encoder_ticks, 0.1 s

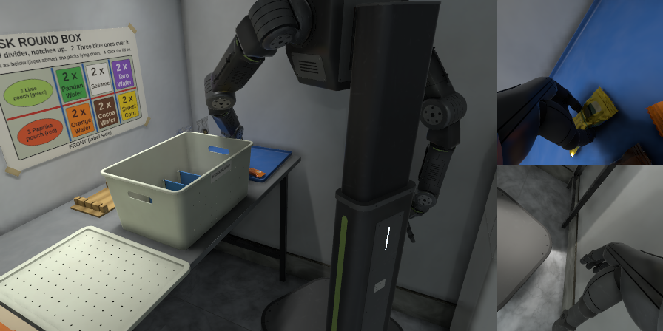R joints -42 6 5 50 -23 18 26, -39 -270 572, -21 0 -98, 98 0 -21, 81, tips 13 -10 103, 18 89 104, 3 90 105, -11 90 102, -24 88 86. L joints 53 11 -107 44 52 -10 6, 565 50 736, 21 14 -97, -56 83 0, 12, tips 13 -21 104, 13 -56 105, 6 -37 59, -8 -34 53, -18 -33 48. Torso joints 841. Base. Camera -624 703 1317, 79 -47 -41, -52 -85 -3
1569,2114,2105,2622,1785,2252,2340,81,13,-10,103,18,89,104,3,90,105,-11,90,102,-24,88,86,2649,2172,833,2552,2643,1932,2111,12,13,-21,104,13,-56,105,6,-37,59,-8,-34,53,-18,-33,48,841,0,0,2048

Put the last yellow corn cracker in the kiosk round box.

1569,2114,2105,2622,1785,2252,2340,81,13,-10,103,18,89,104,3,90,105,-11,90,102,-24,88,86,2648,2192,864,2590,2598,1905,2130,9,13,-24,104,13,-54,104,6,-37,57,-8,-35,51,-18,-33,47,841,0,0,2048
